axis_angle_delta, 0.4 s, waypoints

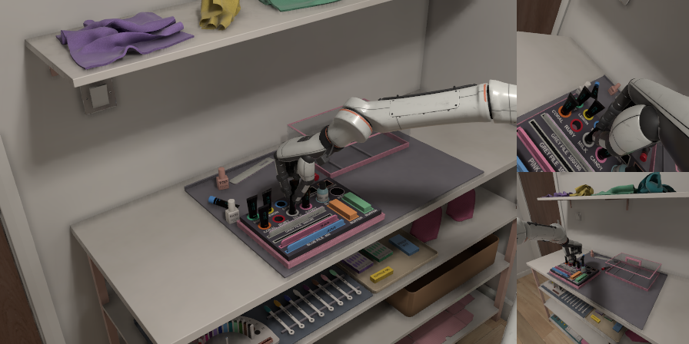R 737 95 102, 11 -1 -99, 99 -9 11, 0, tips 21 55 176, 23 75 178, 9 64 89, -14 60 80, -31 59 72. Base. Camera 153 1184 931, 45 -72 -52, -86 -51 -5

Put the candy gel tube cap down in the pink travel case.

position: -0.1 0.0 0.0; rotation: 0.00 0.01 -1.00 12.6; gripper: 0.0; thumb: 0.2 1.4 -0.4; index: 0.3 -1.5 -0.5; middle: 0.0 0.0 0.0; ring: 0.0 0.1 0.0; little: 0.1 0.0 0.0
base: 0.0 0.0 0.0
